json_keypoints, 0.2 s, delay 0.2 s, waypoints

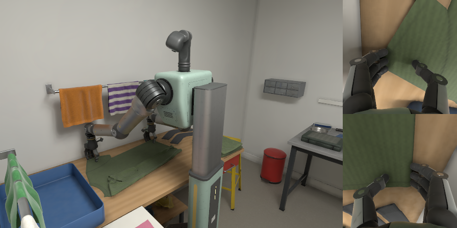R 572 -269 798, 2 0 -100, 100 -1 2, 47, tips 0 -34 144, 23 31 146, 0 31 146, -23 31 146. L 680 213 799, 2 0 -100, -100 0 -2, 54, tips 0 37 144, 23 -35 146, 0 -34 146, -23 -35 147. Base. Camera -576 908 1550, 59 -75 -30, -79 -62 1
{"right": {"points": [569.2, -269.4, 917.6, 538.1, -268.9, 797.0, 605.3, -269.3, 798.3], "thumb": [0.0, -33.7, 144.2], "index": [23.0, 31.3, 146.3], "middle": [0.0, 31.2, 146.2], "ring": [-23.0, 31.2, 146.2]}, "left": {"points": [677.0, 213.5, 918.8, 643.2, 213.6, 797.9, 716.6, 213.4, 799.7], "thumb": [0.0, 36.8, 144.4], "index": [23.0, -34.9, 146.5], "middle": [0.0, -34.4, 146.4], "ring": [-23.0, -34.7, 146.6]}, "base": [0.0, 0.0, 0.000]}

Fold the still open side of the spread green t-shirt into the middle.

{"right": {"points": [563.8, -268.9, 915.5, 558.9, -268.7, 795.2, 578.9, -268.9, 796.1], "thumb": [0.0, -4.2, 136.5], "index": [23.0, 13.1, 142.8], "middle": [0.0, 12.6, 142.9], "ring": [-23.0, 12.2, 142.8]}, "left": {"points": [672.0, 212.5, 914.7, 663.5, 212.6, 794.4, 687.5, 212.6, 795.1], "thumb": [0.0, 7.7, 138.6], "index": [23.0, -15.6, 143.4], "middle": [0.0, -14.7, 143.5], "ring": [-23.0, -15.0, 143.7]}, "base": [0.2, 0.0, 0.000]}
